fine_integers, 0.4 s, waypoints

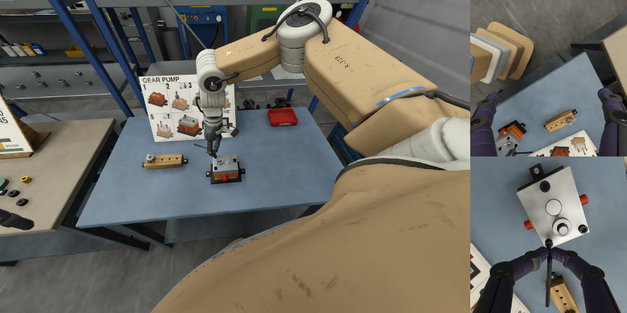R 445 -207 124, 2 7 -100, -55 83 4, 0, tips 0 -7 145, 0 9 146. L 398 235 331, 1 0 -100, 87 50 1, 126, tips 0 75 146, 0 -74 147. Base. Head -35 52. Camera 79 -44 599, 50 -35 -79, -58 -82 0
44508,-20743,12360,-8982,29683,871,0,0,-694,14459,0,869,14577,39839,23495,33111,15735,27140,54,12610,0,7458,14601,0,-7407,14654,0,0,0,-6169,9114

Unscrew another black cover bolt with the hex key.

44562,-20651,14184,-9031,29850,794,0,0,1605,13159,0,-2831,12077,39825,23534,33111,15735,27141,55,12610,0,7458,14601,0,-7408,14653,3,4,2,-6176,9111
